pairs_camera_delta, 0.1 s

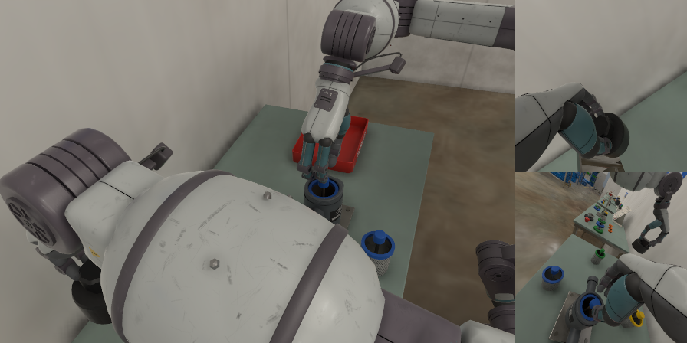R 137 -10 737, 9 75 66, -57 58 -58, 30, tips 22 33 153, 30 83 155, 6 83 154. L -227 139 517, 9 75 66, 88 25 -41, 45, tips 22 -25 153, 30 -91 155, 5 -89 154. Camera 1448, -9 -75 -66

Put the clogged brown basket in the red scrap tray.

R: position x=+2 y=+14 z=+13 rotation rx=-0.1 ry=+0.0 rz=+0.0 grip=-8 thumb thumb_x=+0 thumb_y=+3 thumb_z=+0 index index_x=+0 index_y=-5 index_z=+0 middle middle_x=+0 middle_y=-5 middle_z=+0 | L: position x=+0 y=-1 z=+0 grip=-15 thumb thumb_x=+1 thumb_y=-27 thumb_z=-7 index index_x=-1 index_y=+19 index_z=-4 middle middle_x=+2 middle_y=+7 middle_z=-2
